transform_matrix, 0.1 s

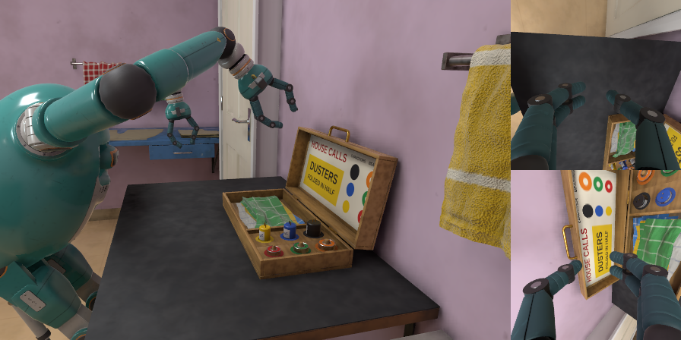R 633 -268 322, 70 1 -71, -71 -1 -70, 40, tips 0 -29 146, 12 28 147, -12 28 147. L 402 168 179, 20 0 -98, 98 0 20, 29, tips 0 24 145, 12 -23 146, -12 -23 146. Base. Camera 343 -1138 413, 23 94 -25, 97 -24 2
right matrix: 0.018 -0.714 0.700 0.633 -1.000 -0.011 0.014 -0.268 -0.002 -0.700 -0.714 0.322; gripper: 0.040; thumb: 0.000 -0.029 0.146; index: 0.012 0.028 0.147; middle: -0.012 0.028 0.147
left matrix: 0.004 0.979 0.202 0.402 1.000 -0.004 0.000 0.168 0.001 0.202 -0.979 0.179; gripper: 0.029; thumb: 0.000 0.024 0.145; index: 0.012 -0.023 0.146; middle: -0.012 -0.023 0.146
base: 0.000 0.000 0.000

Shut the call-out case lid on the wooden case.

right matrix: 0.017 -0.712 0.702 0.634 -1.000 -0.011 0.014 -0.267 -0.002 -0.702 -0.712 0.323; index: 0.012 0.027 0.147; middle: -0.012 0.028 0.146
left matrix: 0.004 0.980 0.200 0.400 1.000 -0.004 0.003 0.171 0.003 0.200 -0.980 0.179; index: 0.012 -0.022 0.147
